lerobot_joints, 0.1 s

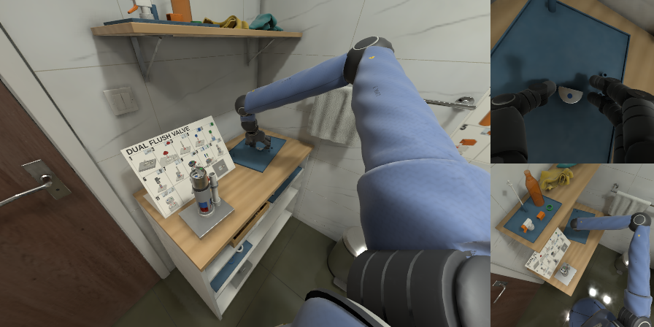R joints 118 43 -135 98 -72 -21 -91, 884 -530 44, 37 -49 -79, -65 -74 16, 52, tips 0 -38 176, 15 36 178, -15 36 178. Torso joints 540. Base. Head -27 37. Camera 134 -46 570, 71 -36 -60, -46 -89 0
{"j1.pos": 118.0, "j2.pos": 43.3, "j3.pos": -135.0, "j4.pos": 97.5, "j5.pos": -71.6, "j6.pos": -20.7, "j7.pos": -91.5, "grip.pos": 34, "thumb_x.pos": 0.0, "thumb_y.pos": -37.8, "thumb_z.pos": 176.3, "index_x.pos": 15.2, "index_y.pos": 36.4, "index_z.pos": 178.0, "middle_x.pos": -15.2, "middle_y.pos": 36.5, "middle_z.pos": 177.8, "t1.pos": 539.9, "forward.pos": 0.0, "left.pos": 0.0, "turn_left.pos": 0.0, "pan.pos": -27.1, "tilt.pos": 36.5}

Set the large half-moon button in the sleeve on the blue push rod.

{"j1.pos": 116.9, "j2.pos": 43.6, "j3.pos": -134.5, "j4.pos": 97.0, "j5.pos": -71.2, "j6.pos": -21.4, "j7.pos": -91.9, "grip.pos": 34, "thumb_x.pos": 0.0, "thumb_y.pos": -37.9, "thumb_z.pos": 176.2, "index_x.pos": 15.2, "index_y.pos": 36.7, "index_z.pos": 178.0, "middle_x.pos": -15.2, "middle_y.pos": 36.5, "middle_z.pos": 177.6, "t1.pos": 540.6, "forward.pos": -0.1, "left.pos": 0.0, "turn_left.pos": 0.0, "pan.pos": -27.0, "tilt.pos": 36.5}
